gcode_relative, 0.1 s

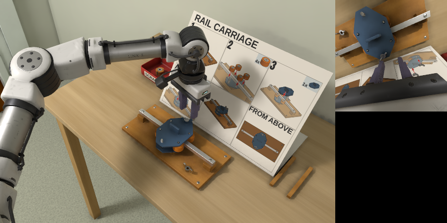R 821 66 77, 0 1 -100, 7 100 1, 37. Base. Camera 334 -393 748, 47 52 -71, 75 -66 0

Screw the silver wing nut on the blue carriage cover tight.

G91 G1 X-12.1 Y1.5 Z-0.1 A0.0 B0.0 C0.0 S37.8
